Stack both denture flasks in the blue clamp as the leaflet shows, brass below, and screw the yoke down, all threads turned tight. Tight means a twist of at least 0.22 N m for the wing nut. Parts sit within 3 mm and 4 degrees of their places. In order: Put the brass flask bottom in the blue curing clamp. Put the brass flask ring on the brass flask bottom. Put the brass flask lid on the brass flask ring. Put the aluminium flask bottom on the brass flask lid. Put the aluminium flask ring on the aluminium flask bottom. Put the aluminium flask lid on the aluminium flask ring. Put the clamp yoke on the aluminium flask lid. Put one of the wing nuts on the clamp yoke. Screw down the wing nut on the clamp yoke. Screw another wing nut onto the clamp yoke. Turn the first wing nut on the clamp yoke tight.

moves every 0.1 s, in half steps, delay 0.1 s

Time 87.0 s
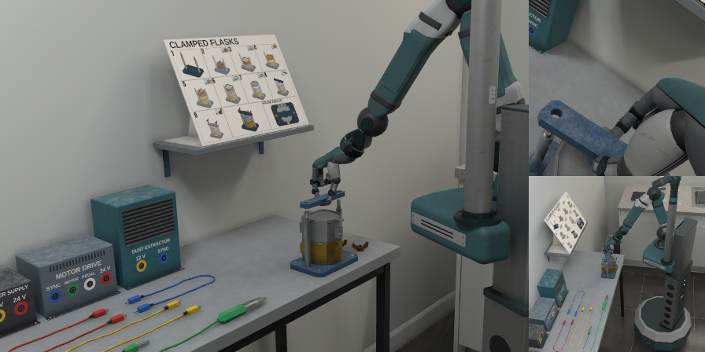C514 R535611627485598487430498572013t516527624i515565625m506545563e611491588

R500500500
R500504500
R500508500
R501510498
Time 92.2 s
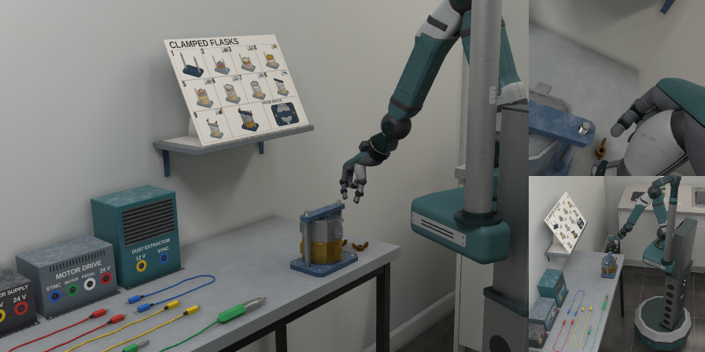C514 R555616641482598488452502588019t515523624i515571625m506544574e613491593

R536596524503512503500
R533592520507512505500
R526578515508508508500
R518560510507506505500
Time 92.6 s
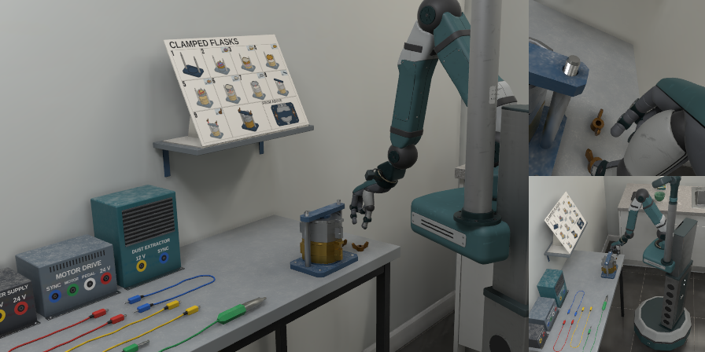C514 R562638646480597490461502592020t515523624i515571625m507544574e601502611

R509534504505502504500
hold
hold
hold
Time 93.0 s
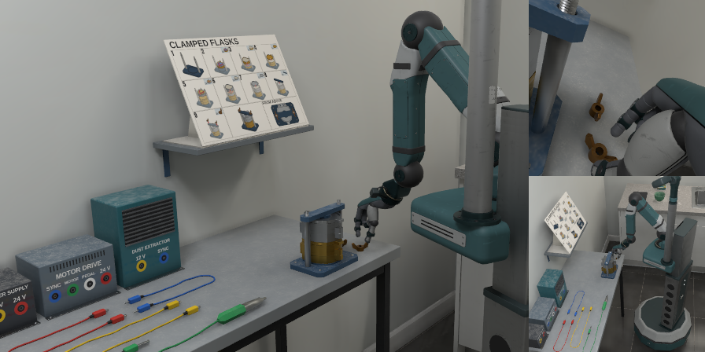C514 R564647648477597493463497593020t515523624i515571625m507544574e595509620

R494514508
R488528512
R489538511
R496534505
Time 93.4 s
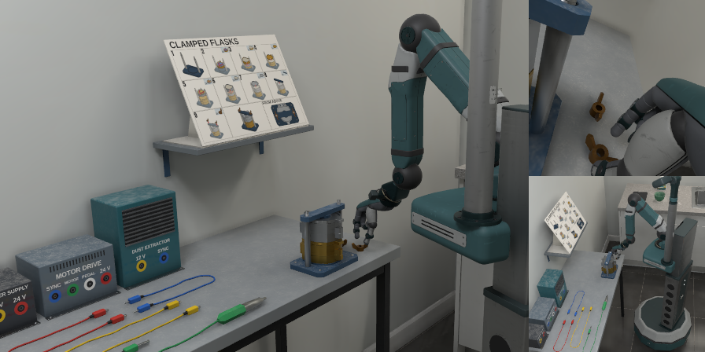C514 R563649649477597493463497593020t515523624i515571625m507544574e594512622

R500522500
hold
hold
hold
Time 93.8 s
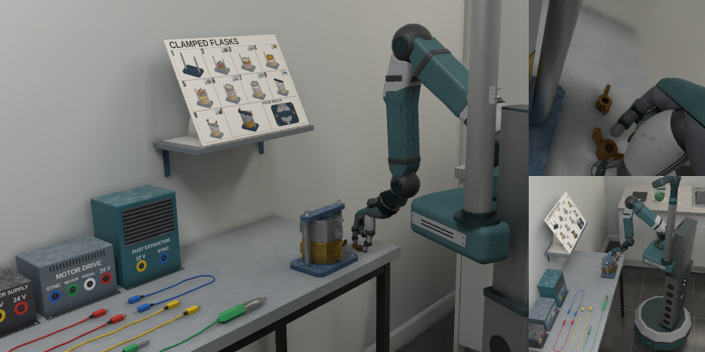C514 R562654650477597493463497593020t515523624i515571625m507544574e591517625

Rt500505500i500496500
hold
hold
Rt500504500i500496500
hold
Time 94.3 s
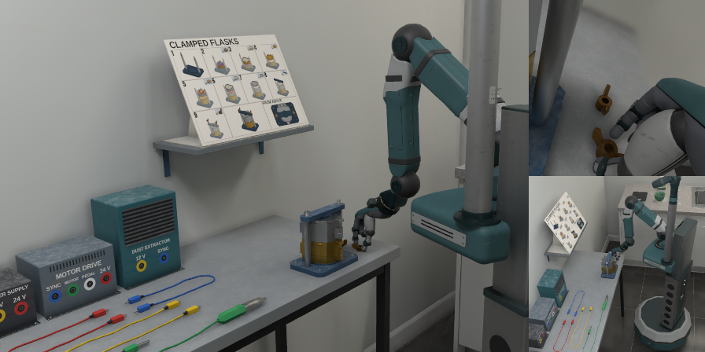C514 R562654650477597493463497593014t515527624i515568625m507544574e591516625

Rt500503500i500496500
Rt500503500i500496500
Rt500503500i500496500
Rt500504500i500496500
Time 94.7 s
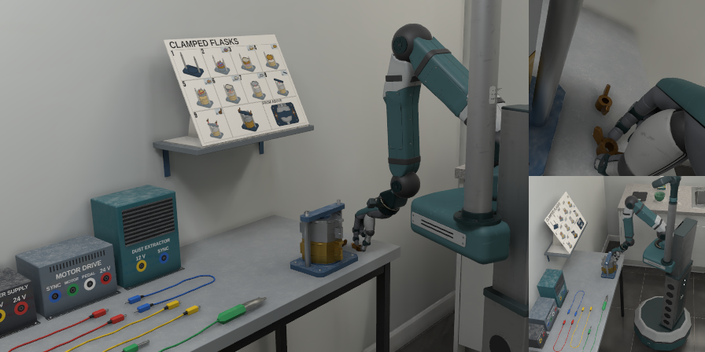C514 R562654650477597493463497593008t515530624i515564625m507544574e591516625

Rt500502499i500498499
Rt501506498i501494498m500500498
Rt501509497i502491497m500500497
Rm500500497
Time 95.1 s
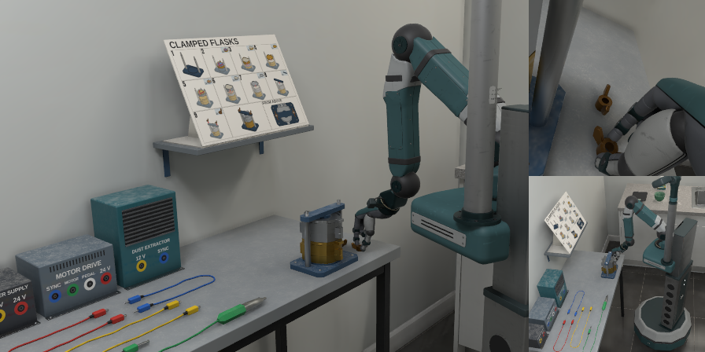C514 R562654650477597493463497593007t515531624i515562625m507544574e591516625

Rm500500497
Rt501509498i501491498m500500497
Rm500500497
Rm500500497
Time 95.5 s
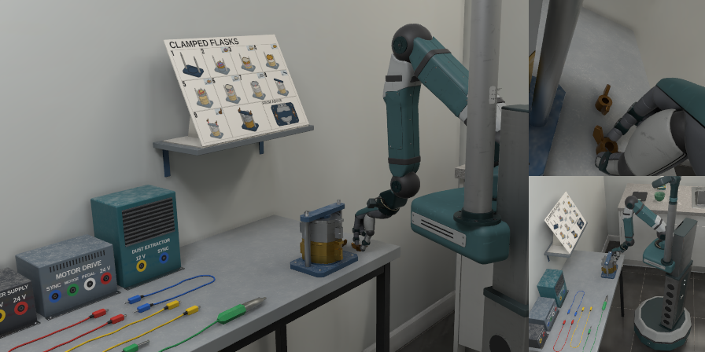C514 R562654650477597493463497593006t515532624i516562625m507544570e591516625

R500484500
R498454499i501491497m500500497
R495422496499498497500
R489402489497494497500m500500497
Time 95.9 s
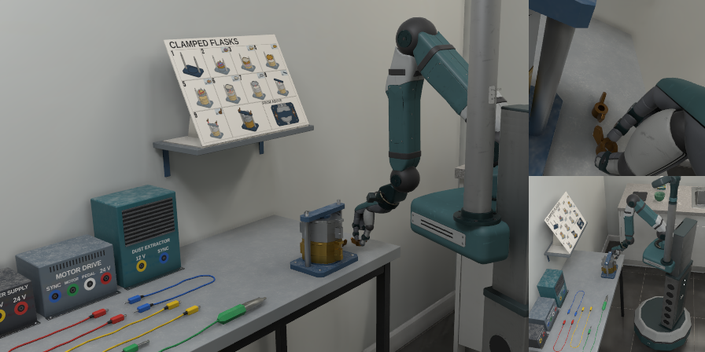C514 R562648650477597493463497593006t516532624i516562625m507544566e593513622

R483392484495492496500
R479390483495492496500
R477390482498492499500m500501498
R476392479501492503500
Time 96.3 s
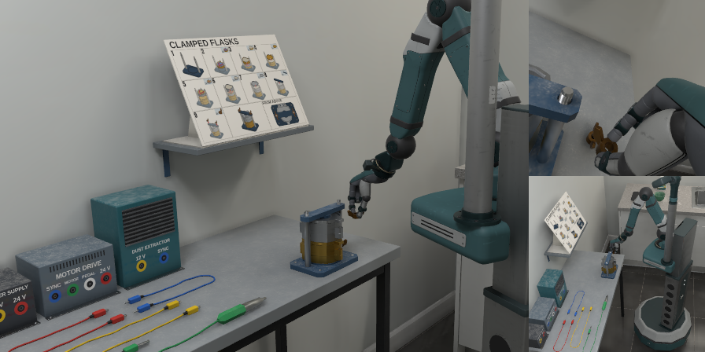C514 R559629647480597490458501591006t516532624i516562625m507544564e606496604

R469404472503488503500
R458428461503484503500
R441456449501480503500
R425480436501474503500
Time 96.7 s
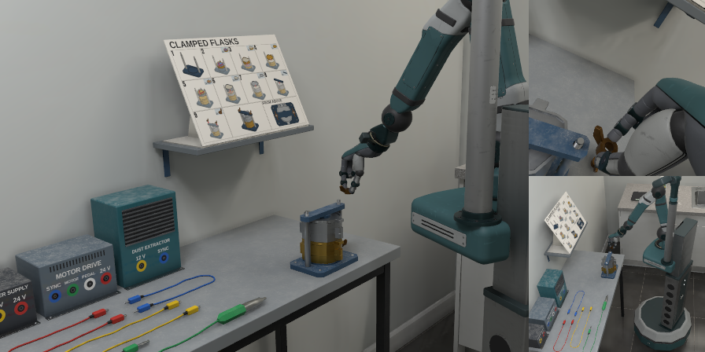C514 R552609640479597490450498586006t516532624i515562625m507545562e619489587

R414496425499470502500
R412502421499470502500
R413502422499472502500
R417502424499474502500
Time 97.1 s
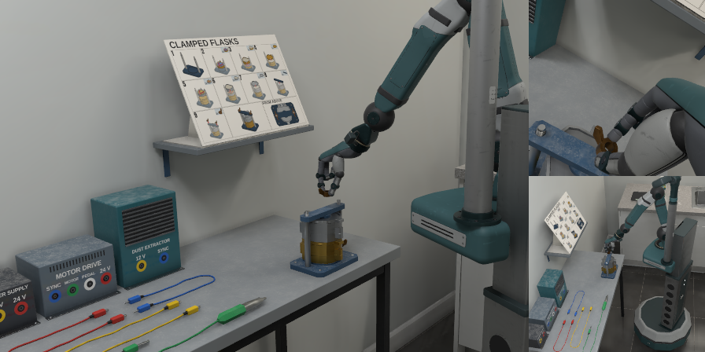C514 R535607626481597486433497575006t516532624i515562625m507545562e616490585

R433512437500478500500
R457526458500486500500
R477528477
R491518490
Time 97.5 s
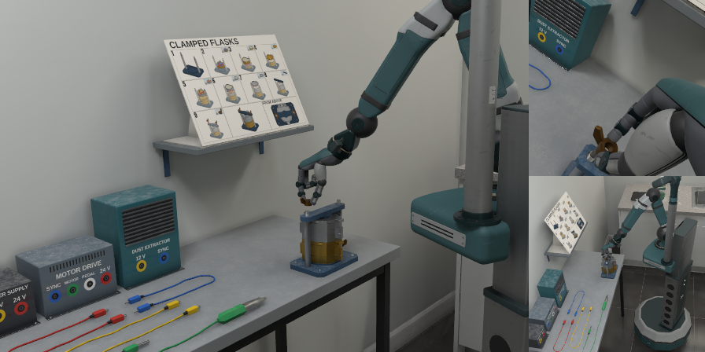C514 R524610616483597484424497565006t516532624i515562625m507545562e608491586

R498504495499500502500
R501500498
hold
R500502500
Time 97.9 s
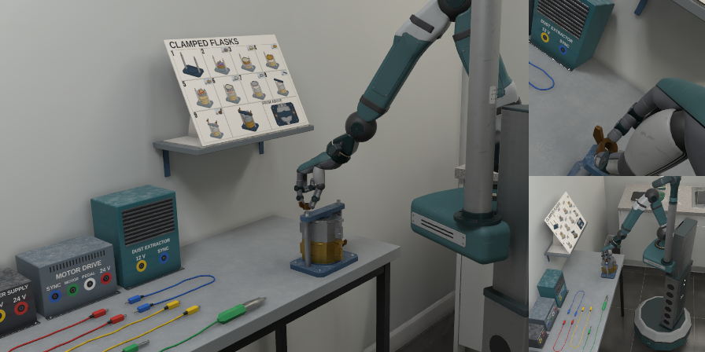C514 R523612615482597484424497565006t516532624i515562625m507545562e606492587

R498502499501498498500
R498504499
R500508500
R500512500502498501500
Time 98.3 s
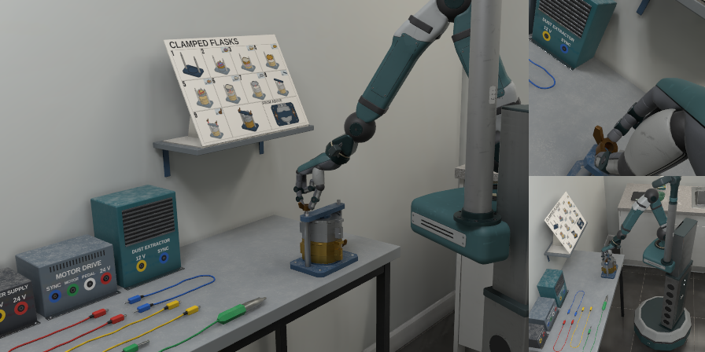C514 R523612615483597484424497564006t516532624i515562625m507545562e605492587

R500512500
R500512500500500500500
hold
hold
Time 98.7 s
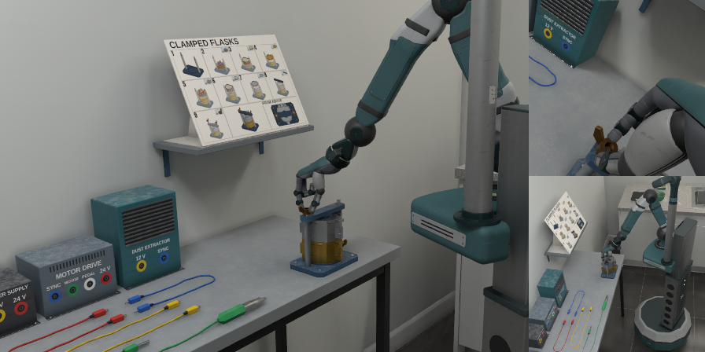C514 R523615615483597484423497564006t516532624i516561625m507545562e603493588

hold
Rt500509498i501492498
Rt500504499i501496499
R499500502t500499500i500501500
R496498500507492499500t500498500i500502500
R494494498512482497500t500496500i500504500
R490492492515478495500t500488500i500512500m500499503
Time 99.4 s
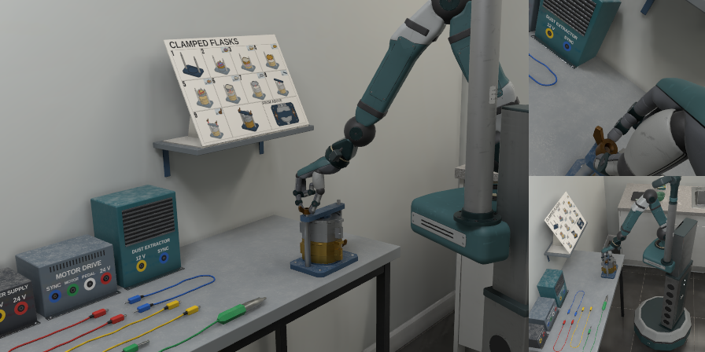C514 R523615615484598486421496561010t515529624i516563625m507545562e603493588

R486492487515476495500t500483499i500514500m500499506
R477492484515474495500t500488500
R468494484517472496500t500495500m499500506
R455494494517474496500m499500506
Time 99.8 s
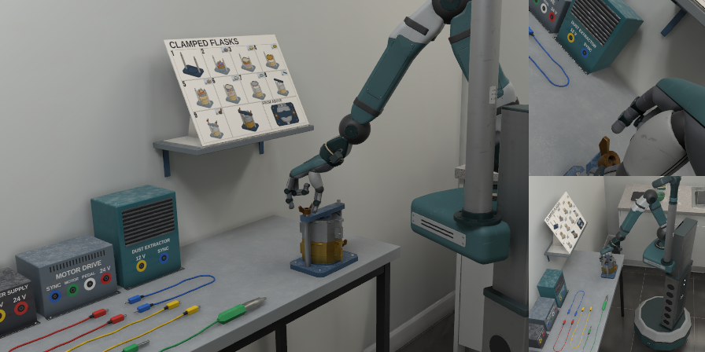C514 R519613613490599495411493546031t515514624i515577625m507544568e603493587

R450498509515480495500t500501500
R463500530508492497500m500500503
R482500547503504499500
R512500549502510501500t498502500
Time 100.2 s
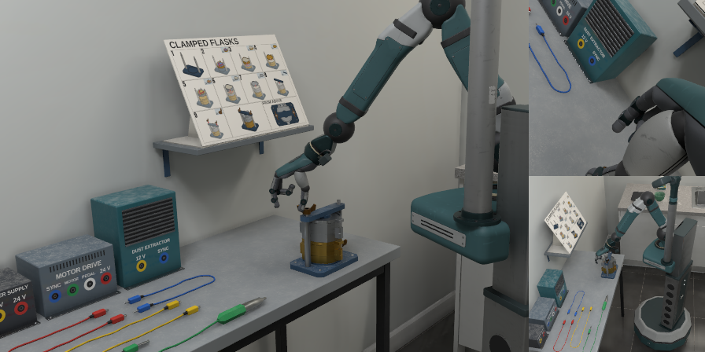C514 R511613617493600503407492536032t517514624i515578625m506544574e598495588

R536500539500510500500
R549500512500506500500t497501500
R547500485t496500500
R532502461500494500500
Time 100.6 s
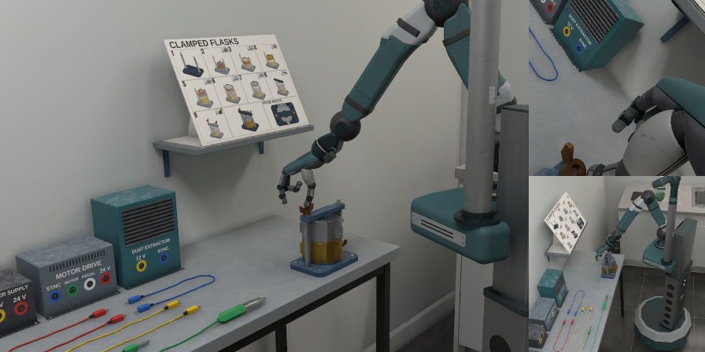C514 R518612622493600503409492541028t516518624i515578625m506544574e600495590

R508502449500490500500t498497500
R478502454500488500500
R459500470500490500500t501497500
R452500495t503499500
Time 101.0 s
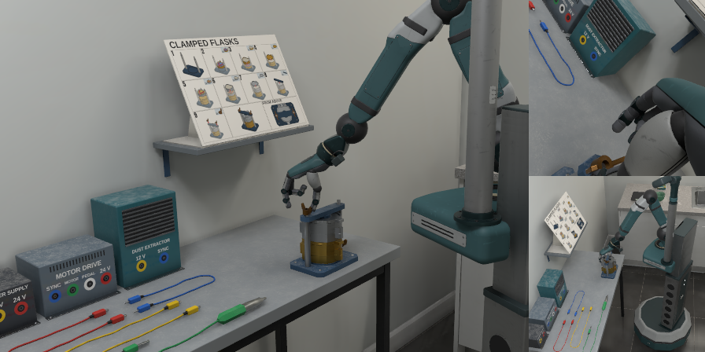C514 R518613614492600503407492535031t512515624i515578625m506544574e602494587

R457500519500502500500
R474500541499508502500t503503500
R498500551500510500500t500504500
R527500544500510500500t497504499
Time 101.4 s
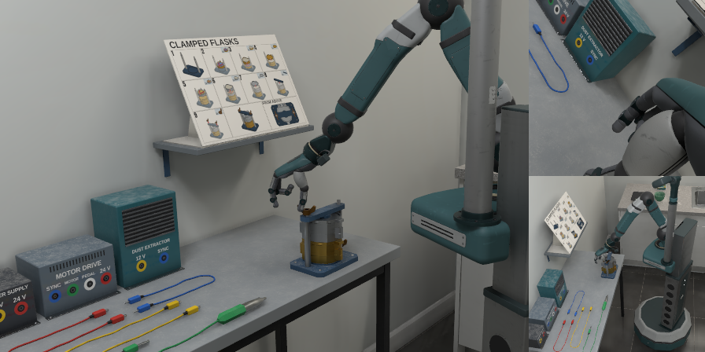C514 R511613617493600503407492536034t518512625i515578625m506544574e597496589

R546500526500508500500t497503500
R549502497
R542502472500498500500
R519502456500490500500t497497500
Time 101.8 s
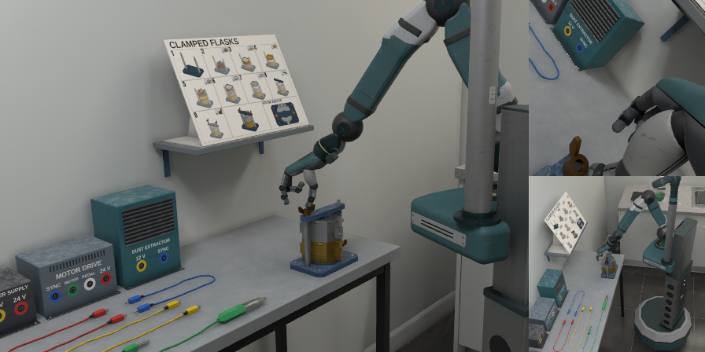C514 R519613621493600503409492541027t516519624i515578625m506544574e601495589

R493500449502488501500t498496500
R467502460500488500500
R452502480500492500500t501498500
R452500510500500500500t502499500
